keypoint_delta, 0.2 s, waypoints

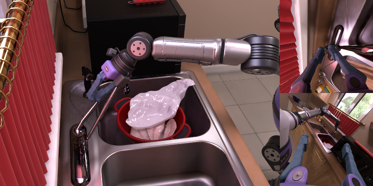R 571 469 1293, -55 7 -83, -80 -31 51, 100. L -131 596 751, -65 75 -12, 59 59 55, 12. Camera 1691, 0 61 79, 100 -1 0

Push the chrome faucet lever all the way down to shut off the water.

R501500500 L511460504528522518490491485
